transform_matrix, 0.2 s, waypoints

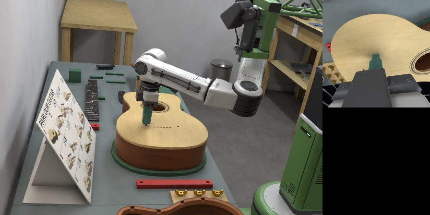R 737 141 993, 0 0 -100, 0 -100 0, 0. Base. Camera 969 1390 1624, -20 -89 -41, -98 16 12
matrix: 1.000 0.004 -0.002 0.737 0.004 -1.000 0.001 0.141 -0.002 -0.001 -1.000 0.993; gripper: 0.000
base: 0.000 0.000 0.000

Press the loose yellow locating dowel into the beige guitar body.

matrix: 1.000 0.004 -0.001 0.736 0.004 -1.000 0.002 0.141 -0.001 -0.002 -1.000 0.983
